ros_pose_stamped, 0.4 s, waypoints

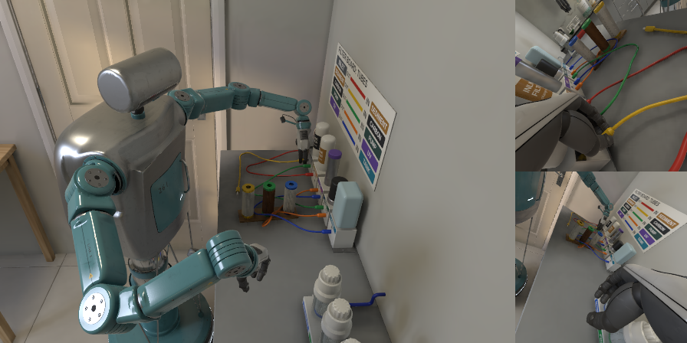R 485 -279 222, 0 0 -100, 29 96 0, 27, tips 15 26 125, 21 68 126, 4 68 126. L 478 534 48, 5 14 -99, -34 93 11, 8, tips 16 -34 124, 21 -57 125, 4 -57 125. Base. Camera 625 -810 928, -20 79 -58, 96 27 3
right_pose: {position: {x: 0.4849, y: -0.2788, z: 0.2225}, orientation: {x: 0.148, y: 0.989, z: -0.001, w: 0.001}}
right_gripper: {position: 0.0271}
right_thumb: {thumb_x: 0.0146, thumb_y: 0.0256, thumb_z: 0.1246}
right_index: {index_x: 0.0209, index_y: 0.0676, index_z: 0.1256}
right_middle: {middle_x: 0.0044, middle_y: 0.0678, middle_z: 0.1256}
left_pose: {position: {x: 0.4778, y: 0.5340, z: 0.0479}, orientation: {x: -0.171, y: 0.983, z: 0.065, w: 0.036}}
left_gripper: {position: 0.0078}
left_thumb: {thumb_x: 0.0162, thumb_y: -0.0342, thumb_z: 0.1241}
left_index: {index_x: 0.0208, index_y: -0.0570, index_z: 0.1254}
left_middle: {middle_x: 0.0045, middle_y: -0.0571, middle_z: 0.1251}
base: {forward: 0.0000, left: 0.0000, turn_left: 0.000}

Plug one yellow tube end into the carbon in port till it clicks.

right_pose: {position: {x: 0.4845, y: -0.2785, z: 0.2227}, orientation: {x: 0.151, y: 0.988, z: -0.001, w: 0.002}}
right_thumb: {thumb_x: 0.0147, thumb_y: 0.0253, thumb_z: 0.1249}
right_index: {index_x: 0.0209, index_y: 0.0678, index_z: 0.1256}
right_middle: {middle_x: 0.0044, middle_y: 0.0678, middle_z: 0.1246}
left_pose: {position: {x: 0.4866, y: 0.5364, z: 0.0489}, orientation: {x: -0.172, y: 0.982, z: 0.065, w: 0.038}}
left_gripper: {position: 0.0000}
left_thumb: {thumb_x: 0.0205, thumb_y: -0.0728, thumb_z: 0.1038}
left_index: {index_x: 0.0195, index_y: -0.0308, index_z: 0.1115}
left_middle: {middle_x: 0.0052, middle_y: -0.0430, middle_z: 0.1180}
base: {forward: 0.0004, left: 0.0002, turn_left: 0.000}
